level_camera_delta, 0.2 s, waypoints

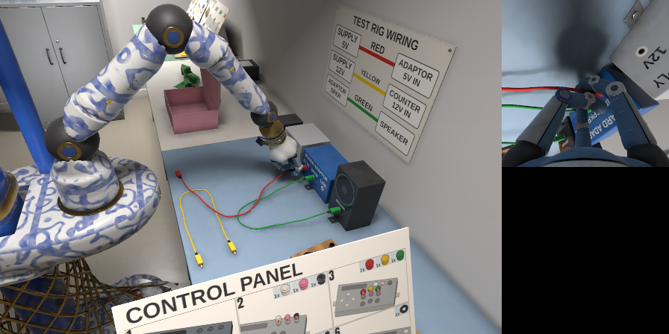R 161 635 837, 44 89 15, 84 -46 28, 10, tips 0 24 113, 4 -5 142, -6 -5 142. Base. Camera 669, 2 60 80, 100 -4 0

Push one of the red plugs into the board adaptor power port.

R500500500500500500495t500500501i499504501m503506502 B500500500
